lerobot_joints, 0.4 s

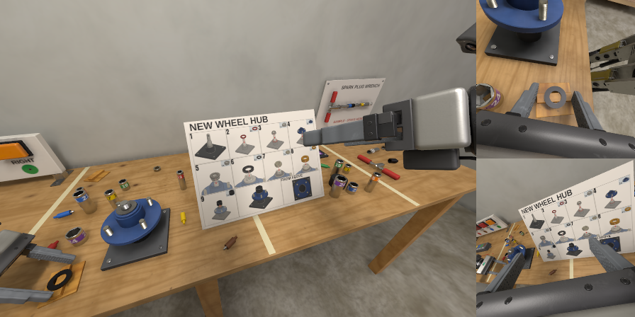R joints 71 57 -31 140 -97 73 50, 375 -105 1163, 61 63 -48, 60 -76 -25, 110. L joints 118 131 -118 113 -64 87 -84, 218 407 890, 24 -66 -71, -94 -34 1, 58. Torso joints 378. Base. Camera 128 13 1272, 83 12 -54, 14 -99 0
{"right_j1.pos": 71.3, "right_j2.pos": 57.5, "right_j3.pos": -31.4, "right_j4.pos": 139.7, "right_j5.pos": -97.0, "right_j6.pos": 73.5, "right_j7.pos": 50.1, "right_grip.pos": 100, "left_j1.pos": 118.4, "left_j2.pos": 131.1, "left_j3.pos": -118.3, "left_j4.pos": 112.9, "left_j5.pos": -64.5, "left_j6.pos": 87.1, "left_j7.pos": -84.2, "left_grip.pos": 52, "t1.pos": 378.1, "forward.pos": 0.0, "left.pos": 0.0, "turn_left.pos": 0.0}

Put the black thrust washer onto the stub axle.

{"right_j1.pos": 71.3, "right_j2.pos": 57.5, "right_j3.pos": -31.3, "right_j4.pos": 139.7, "right_j5.pos": -97.0, "right_j6.pos": 73.5, "right_j7.pos": 50.1, "right_grip.pos": 100, "left_j1.pos": 118.1, "left_j2.pos": 131.2, "left_j3.pos": -118.1, "left_j4.pos": 113.3, "left_j5.pos": -64.8, "left_j6.pos": 86.9, "left_j7.pos": -84.0, "left_grip.pos": 19, "t1.pos": 378.0, "forward.pos": 0.0, "left.pos": 0.0, "turn_left.pos": 0.0}
